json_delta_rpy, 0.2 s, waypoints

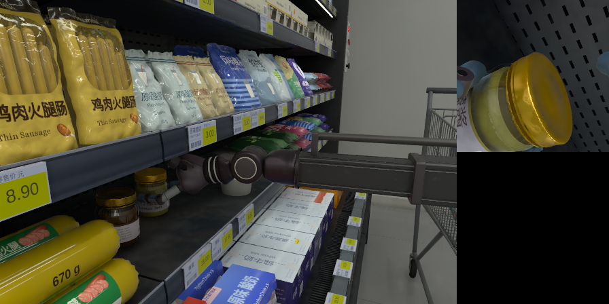R 711 805 80, 62 75 -24, 74 -46 49, 98, tips 0 -53 146, 59 34 147, -42 26 148. Camera -92 919 319, 91 -35 -21, -36 -93 1

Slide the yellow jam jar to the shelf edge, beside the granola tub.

{"arm": {"position": {"x": -0.4, "y": 0.1, "z": 0.3}, "rotation": {"roll": 0.1, "pitch": -0.1, "yaw": 0.0}, "grip": 0.58, "thumb": {"thumb_x": 0.0, "thumb_y": 15.0, "thumb_z": -2.0}, "index": {"index_x": 0.6, "index_y": 0.2, "index_z": 0.0}, "middle": {"middle_x": 14.0, "middle_y": -12.0, "middle_z": -2.0}}}
